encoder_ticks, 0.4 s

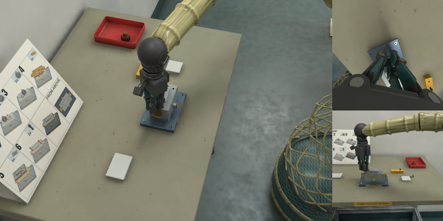R joints 115 1 57 60 129 78 17, 891 132 96, -1 0 -100, 50 -87 -1, 8. Torso joints 505. Camera 931 1039 1132, -5 -65 -76, -100 8 0
3357,2054,2695,2725,3520,2938,2244,8,505

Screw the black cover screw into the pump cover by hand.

3346,2063,2735,2741,3476,2951,1941,23,504
